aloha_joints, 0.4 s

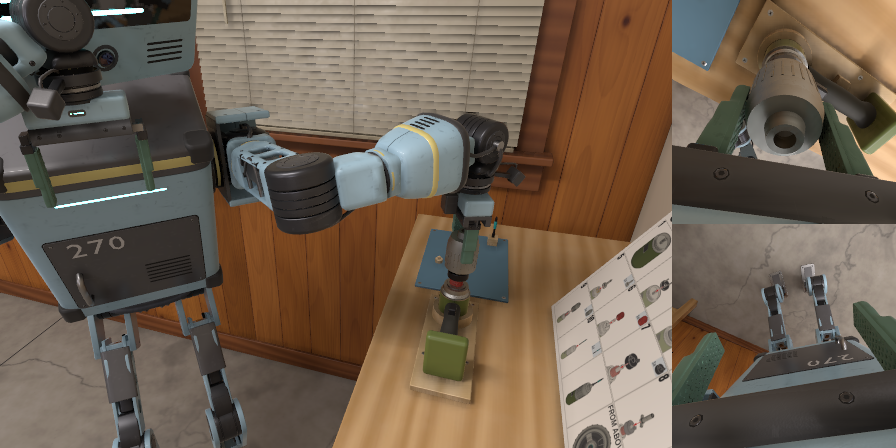R joints 136 6 -59 102 -59 115 -71, 299 3 370, 0 0 -100, 0 -100 0, 110. L joints 123 -4 84 102 80 95 150, 373 564 174, 0 0 -100, 93 -37 0, 56. Torso joints 425. Base. Camera 930 72 615, -80 35 -48, 40 92 -1
[2.152, -0.074, 1.466, 1.773, 1.395, 1.655, 2.614, 0.51, 2.375, 0.109, -1.030, 1.788, -1.034, 2.010, -1.238, 1.00, 0.425, 0.000, 0.000, 0.000]

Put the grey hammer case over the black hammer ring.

[2.122, -0.075, 1.494, 1.787, 1.431, 1.630, 2.608, 0.43, 2.374, 0.110, -1.030, 1.788, -1.034, 2.010, -1.238, 1.00, 0.425, 0.000, 0.000, 0.000]
